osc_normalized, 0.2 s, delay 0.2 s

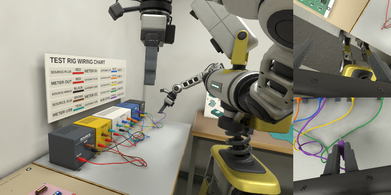R 282 -584 107, 50 -3 -86, -5 -100 0, 10. L 343 242 422, 0 0 -100, 0 -100 0, 110. Base. Camera 329 635 453, 5 -98 -20, -100 -7 6

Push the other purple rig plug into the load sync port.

[0.203, -0.171, -0.015, 0.002, -0.002, -0.054, 1.00, 0.000, 0.000, 0.000, 0.000, 0.000, 0.000, -1.00, 0.000, 0.000, 0.000]
